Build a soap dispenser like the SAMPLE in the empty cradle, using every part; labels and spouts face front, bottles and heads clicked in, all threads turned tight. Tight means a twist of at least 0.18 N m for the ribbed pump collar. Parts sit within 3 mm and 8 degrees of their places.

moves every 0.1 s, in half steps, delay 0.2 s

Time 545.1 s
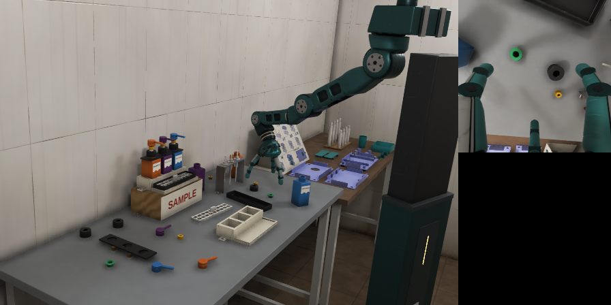C516 R550655719500600500440500580148t500416653i573542653m427542653e581572687

hold
R494502500502508502500t500506500i495497500m505497500
R484504501506520506500t500512500i490494500m510494500
R478506497508542506500t500511500i490494500m510494500
R475506487506562506500t500509500i491495500m509495500
R479502471500574504500t500506500i491495500m509495500
R488498457494578502500t500505500i491495500m509495500
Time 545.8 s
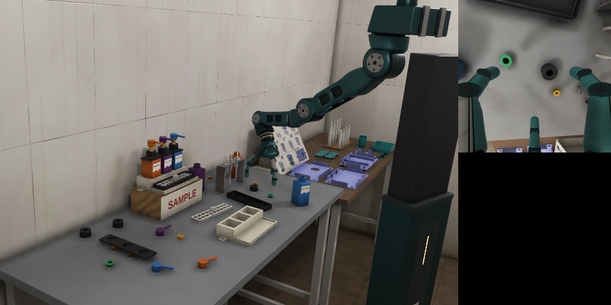C516 R547656718497600504460495592128t500427653i563536653m437536653e582576686

R494498452490578500500t500505500i491495500m509495500
R494498452492576498500t500507500i491495500m509495500
R490500455494576498500t500508500i490495500m510495500
R486502459496578500500t500508500i490494500m510494500
R484502463498578500500t500508500i490494500m510494500
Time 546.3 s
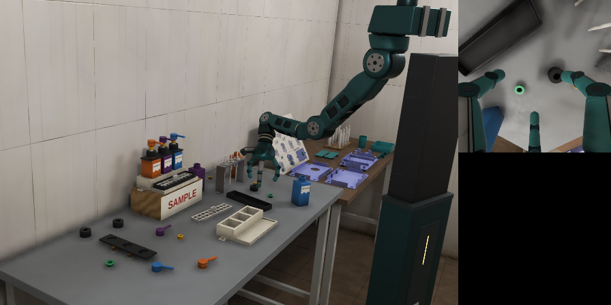C516 R543656707500600501529499596102t500437653i550529653m450529653e592590676

R484502463500578500500t500508500i490494500m510494500
R482502463500578500500t500508500i490494500m510494500
R482502463500578502500t500508500i489494500m511494500
R482502463500580502500t500511500i489494500m511494500
R482502463500580500500t500512500i489493500m511493500
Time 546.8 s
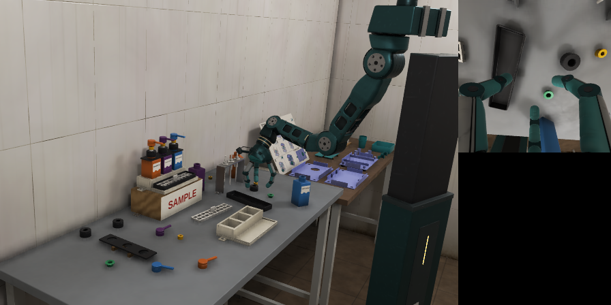C516 R539656697501600500585500552071t500449653i535520653m465520653e600601662

R482506465500574500500t500513500i490494500m510494500
R483512469502566500500t500513499i494497499m506497499
R489516477502550500500t500513499i496498499m504498499
R493518486500530502500t500504499i494497498m506497498
R498516494t500511496i482490492m518490492
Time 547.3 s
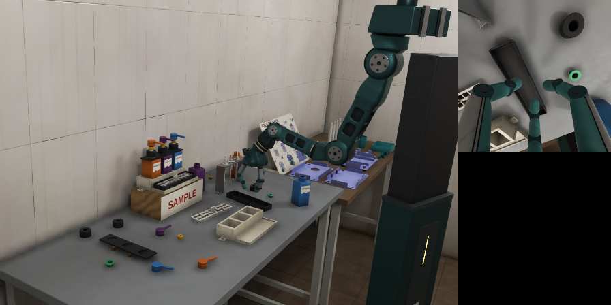C516 R534658688500600500599500488038t500468653i522512653m478512653e606606650

R500508498500504500500t500503500i500500501m500500501
Ri504502502m496502502
Ri508504503m492504503
Rt500501501i504503501m496503501
R502510500500498500500
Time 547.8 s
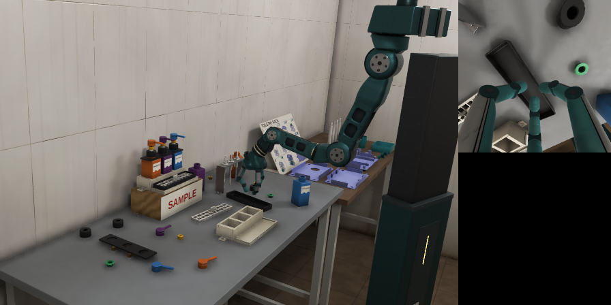C516 R533661687500600500598500478026t500476652i517510652m483510652e607606648

R502526502500496500500
R502534502
R500532502500498500500
R500522500
hold
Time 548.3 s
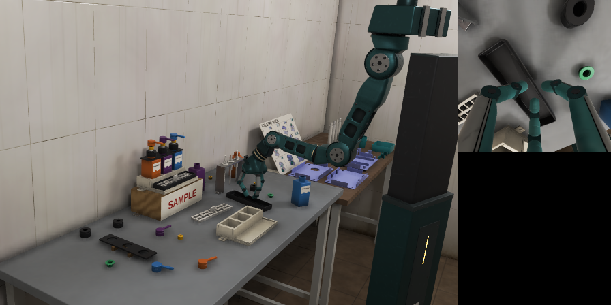C516 R534666687500600500598500480029t500477652i520511652m480511652e607606648

hold
hold
Rt500505500i496498500m504498500
hold
Rt500505500
Rt500505500i496498500m504498500
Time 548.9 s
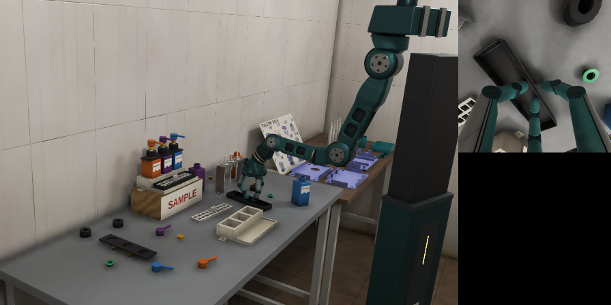C516 R534668687500600500598500480026t500479652i518511652m482511652e607606648

Rt500505500i496498500m504498500
Rt500505500i496498500m504498500
Rt500505500i496498500m504498500
Rt500505500i496498500m504498500
Rt500505500i496498500m504498500
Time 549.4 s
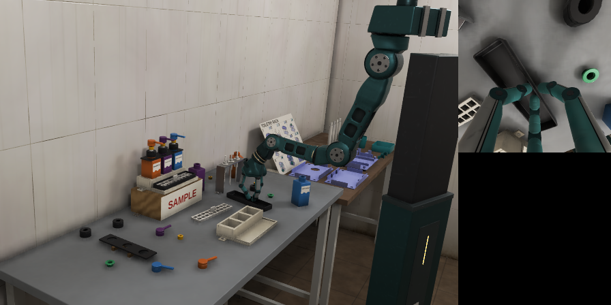C516 R534668687500600500598500480012t500487652i513508652m487508652e607606648

Rt500505500i496498500m504498500
Rt500500499i500500499m504498500
Rm505497500
Rt500499499i500500499
Rt500508497i490494495m509495494
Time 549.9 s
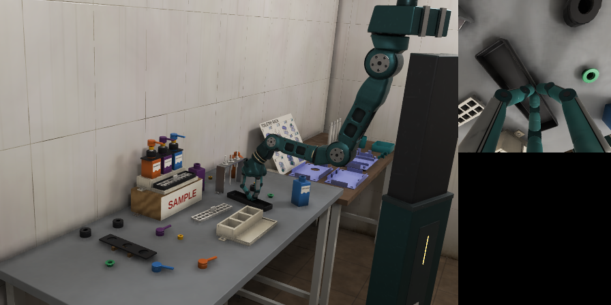C516 R534668687500600500598500480005t500491653i511506653m491505653e607606648

Rt500520490i476486485m521488483
Rt500528481i466480471m531482469
Rt500528480i465480469m533481468
R500500500
hold
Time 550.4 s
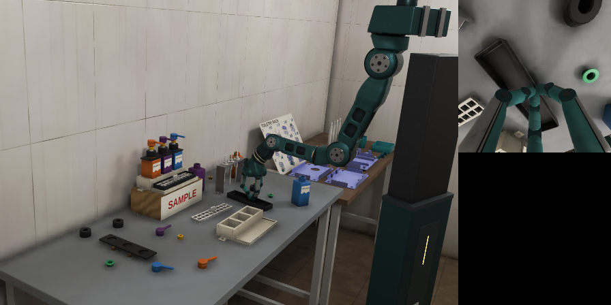C516 R534668687500600500598500480000t500494651i509505652m494503651e607606648

hold
R500480500
R500458500
R500424500
R500398498500498500500
R496398492500486500500
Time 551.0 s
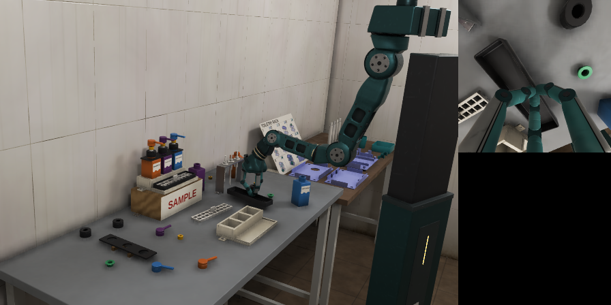C516 R534662687500600500598500481000t500494651i509505651m495503651e607606648

R493418480500472498500
R488450461500450498500
R485478447498430498500
R483494439498420498500
R483498437498418500500
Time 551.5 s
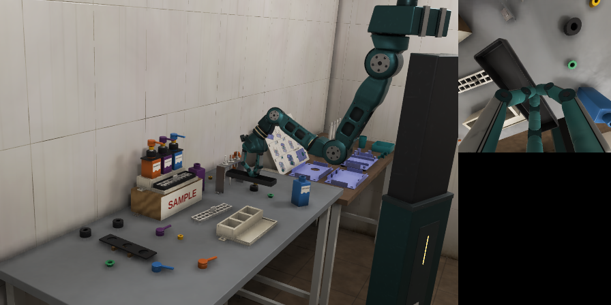C516 R532642681500600501600500508000t500494651i509505651m495503651e603605650

R481500437498416500500
R481500439498416500500
R481500437498416500500
R483500437498416500500
R483500437498416500500
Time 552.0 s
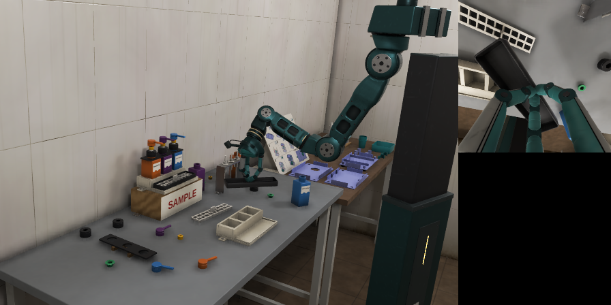C516 R527641664500600501566499576000t500494651i509505651m495503651e597603650

R479498437500418500500
R461498438502424508500
R443500437501430516500
R435502435503434520500
R433502433507432520500
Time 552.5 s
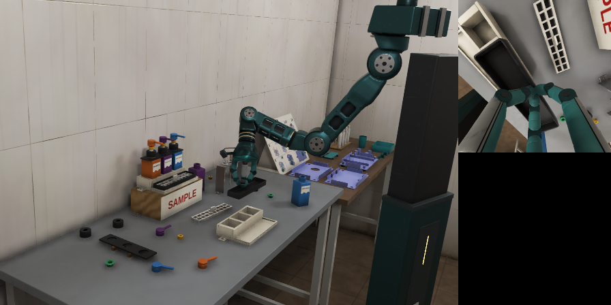C516 R519641647496600501497499600000t500494651i509505651m495503651e585597648

R437504431511430521500
R443504431513426521500
R451506430515420519500
R459504430517416515500
R471504433520412509500
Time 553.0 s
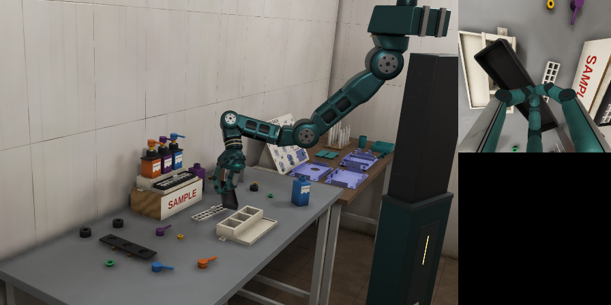C516 R502642629477597501437485576000t500494651i509505651m495503651e571589639

R483504433522410505500
R497502436520408501500
R505500442520406499500
R506498458520408505500
R505498472519408513500
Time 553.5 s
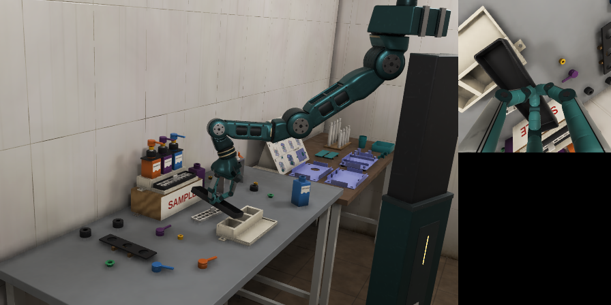C516 R497644611473596496404473502000t500494651i509505651m495503651e561577625

R514496491521408517500
R528492505525408515500
R549490514530410505500
R567490517532412496500
R585492520533418490500
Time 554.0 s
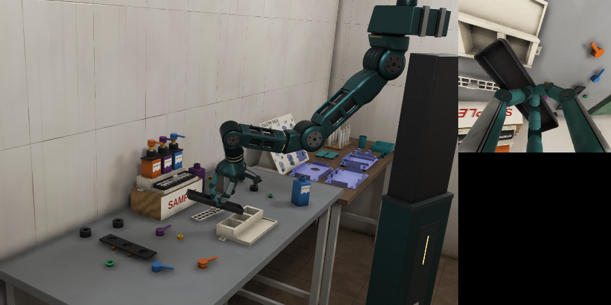C516 R501642607469594491441473424000t500494651i509505651m495503651e570586618

R597496521529426485500
R601514515521442479500
R600538511513460475500
R586572508507486474500
R568594507503506474500
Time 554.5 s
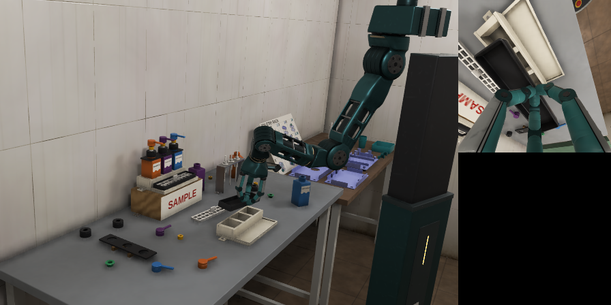C516 R526643612486599498499498400000t500494651i509505651m495503651e591601620

R538582504
R512554501500504494500
R502526500
R500508500
hold
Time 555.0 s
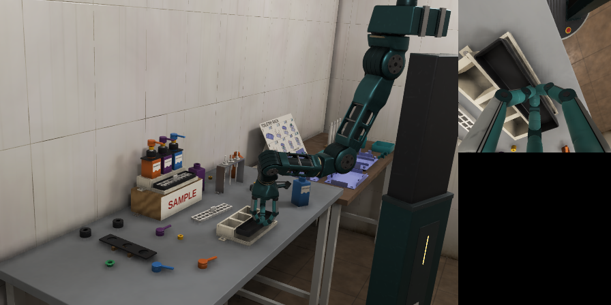C516 R538662613500600500499500400000t500494651i509505651m495503651e599604622

hold
R500504502
R502512504500498500500
R502514504
R500510502
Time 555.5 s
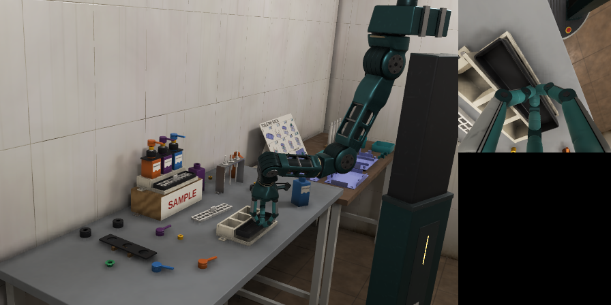C516 R538663614500600500499500400000t500494651i509505651m495503651e598604622

R500506500
R500506500
hold
hold
hold
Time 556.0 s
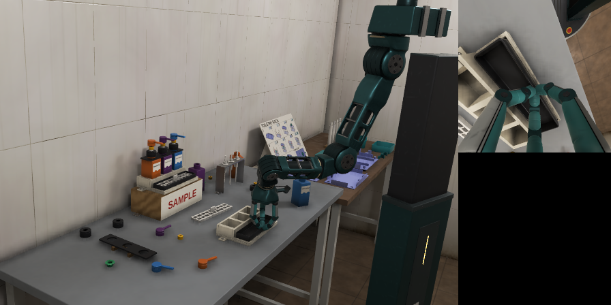C516 R538666614500600500500500400000t500494651i509505651m495503651e599604622

R500500500t500514491i481489487m518490486
Rt500499500i499500500m501500500
Ri501500500m499500500
Rt500499500i501500500m499501500
Rt500499499i501500499m499501499
Rt500498499i501501499m498501499
Rt500494500i504502499m495503500
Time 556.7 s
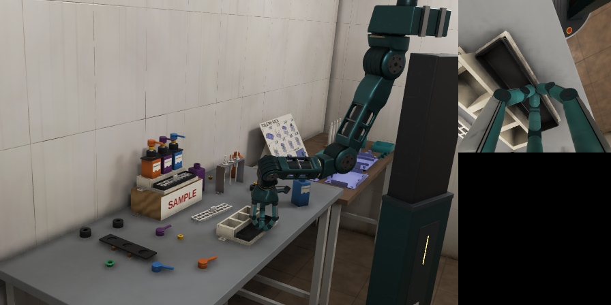C516 R538666614500600500500500400004t500492652i512507653m492504652e599604622

Rt500493501i505503500m494504501
Ri503502500m495503501
Ri500500501
R500498500t500494500i503502500m495503500
R500494500
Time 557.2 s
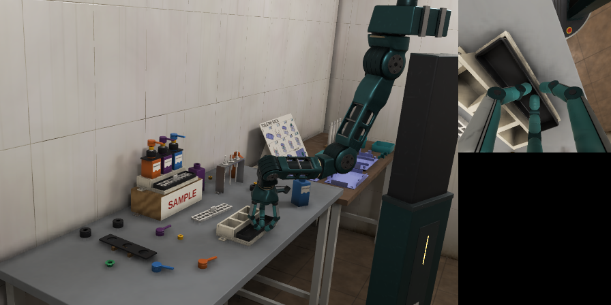C516 R538666614500600500500500400016t500484652i516509652m486508652e599604622

R498494502i503502500
hold
R500500500
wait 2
R500486500
R496470504500498500500
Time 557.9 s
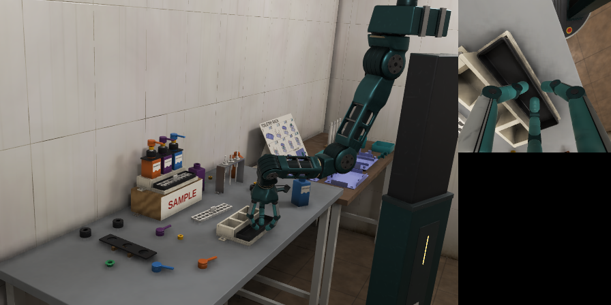C516 R538665614500600500500500400026t500479652i519511652m482510652e599604622

R481454517500490500500
R464448532500480500500t500501500i499499500m501500500
R441454551500468500500t500503499i495497498m505497498
R421468566500458500500t500501500i499499500m501500500
R412486574500450500500t500504499i494497498m506496498
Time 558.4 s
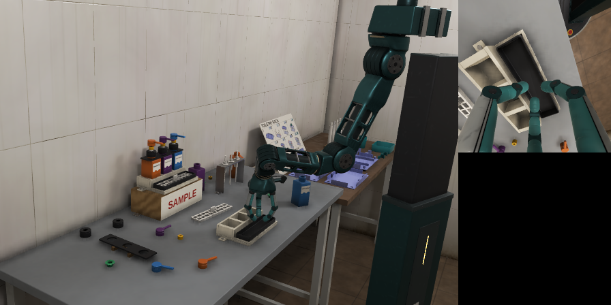C516 R534656617500600500507500400026t500479652i519511652m482510652e597603623

R408500578500446502500t500499501i502501501m498501501
R408510578500442502500
R410514578500442502500
R418520570500446502500
R429524561500452504500
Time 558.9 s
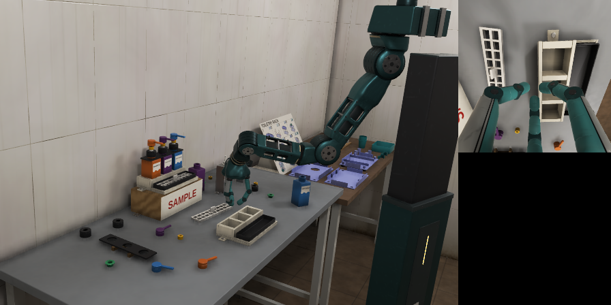C516 R511653637501600500551499414021t500481652i516509652m484509652e585599629

R452526540500468504500
R475524519500482502500
R492514506
hold
hold
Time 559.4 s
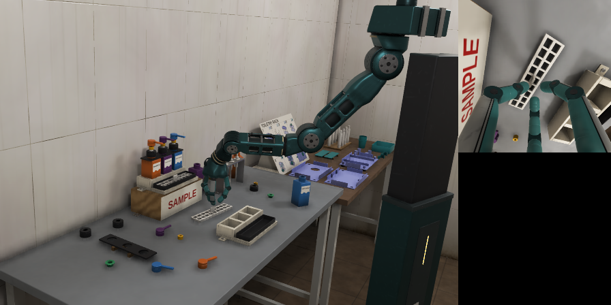C516 R496659650501600500578499437023t500480652i518510652m483510652e574591637

R500500500500500502500
hold
R500504500
R500516498
R500530498
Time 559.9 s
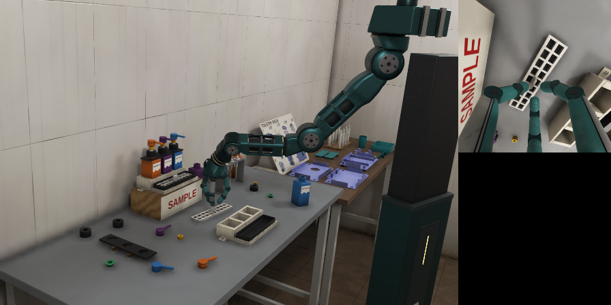C516 R496659651500600500578500438023t500480652i518510652m483510652e575591637

R500534500
R500528502
R500516502
hold
hold
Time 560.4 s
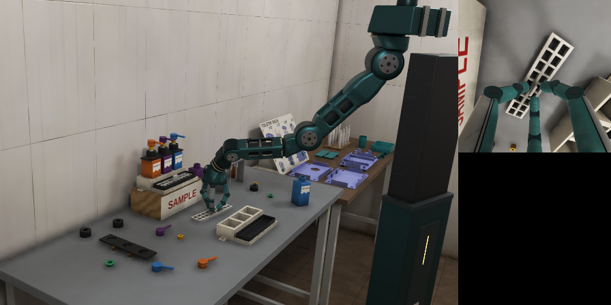C516 R496666651500600500578500438023t500480652i518510652m483510652e573590637

Rt500503500i498499500m502499500
Rt500505500i496498500m504498500
hold
Rt500505500i496498500m504498500
Rt500505500i496498500m504498500
Rt500505500i496498500m504498500
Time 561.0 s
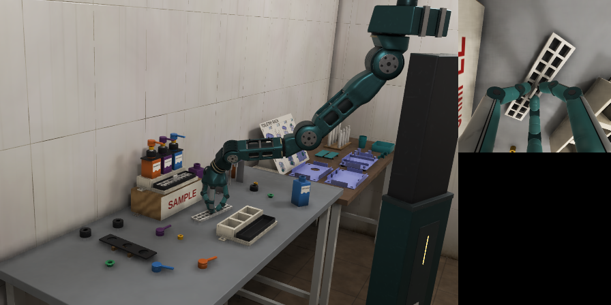C516 R496667651500600500578500438017t500484652i515509652m485508652e573590637

Rt500505500i496498500m504497500
Rt500501499i499499499m502499499
Rt500512493i486492491m515491490
Rt500523485i473484479m527484478
Rt500530479i467481471m533481470
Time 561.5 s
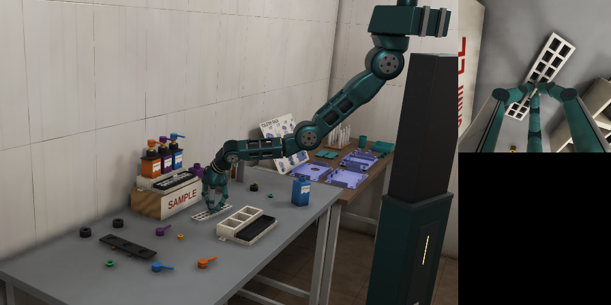C516 R496667651500600500578500438009t500488653i512507653m489506653e573590637

Ri472484476m528483475
Ri474484477m527484476
Ri474484477
Ri474484477m526484476
R502496498i475484477m526483477
R506484492i475484477m526483477
R517470485i475483478m525483477
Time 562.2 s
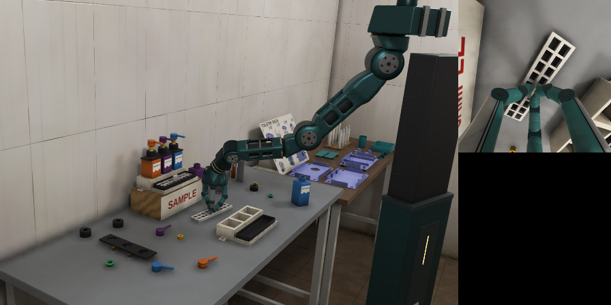C516 R496667651500600500578500438000t500488652i506503649m494503649e573590637

R536454468500498500500t500530479i475483478m525483477
R556442451i476483478m525483477
R573448435500496498500i476483477m525482477
R586464424500494498500t500530478i476482477m525482477
R594482416500492498500i476482478m524482477
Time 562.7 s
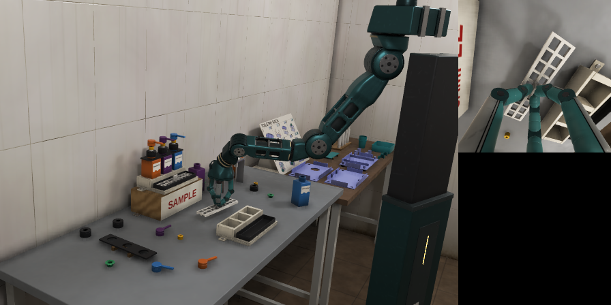C516 R503657644499600500579501439000t500488652i506503649m494503650e583597634

R596494415500490498500i476482478m524482477
R590508420500488498500i477482478m524481477
R580518430498488498500i477482478m524481477
R554526451498492498500t500531478i477481478m523481478
R527530475500496498500i477481478m523481478
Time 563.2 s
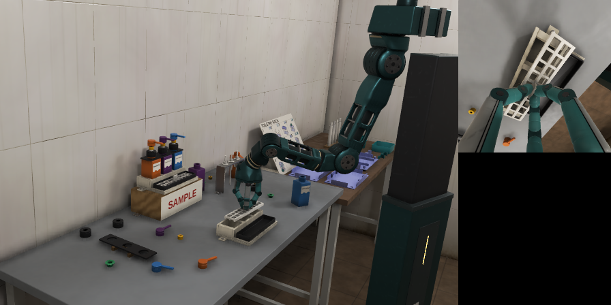C516 R527653623499600501584501445000t500488652i506503649m494503650e605607629

R508522492i477481478m523481478
R502508498498498500500i478481479m523481478
Ri478481479m523481479
R500500500i478481479m522481479
Ri478481479m522481478
